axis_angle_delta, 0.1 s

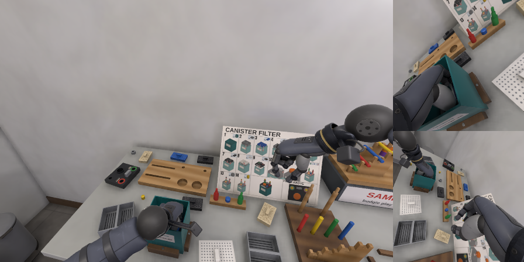R 385 -370 292, 0 0 -100, 85 52 1, 5, tips 16 32 124, 16 62 125, 7 44 74, -10 41 66, -22 39 59. L 478 -73 54, 0 -1 -100, -86 50 0, 20, tips 15 -23 124, 15 -71 125, 6 -45 63, -10 -43 56, -22 -41 51. Base. Head -19 31. Camera 136 -29 642, 81 -28 -51, -32 -95 0

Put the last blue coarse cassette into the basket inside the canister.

right position: 0.0 0.0 0.0; gripper: 0.5; index: 0.0 -0.1 0.0; middle: 0.0 0.0 0.0; ring: 0.0 0.0 0.0; little: 0.0 0.0 0.0
left position: -0.1 -0.1 4.2; rotation: 0.12 0.14 -0.98 0.1; gripper: 2.1; thumb: 0.0 0.2 0.0; index: 0.0 -0.2 0.0; middle: 0.0 0.1 0.6; ring: 0.0 0.1 0.4; little: 0.0 0.2 0.3
base: 0.0 0.0 0.0
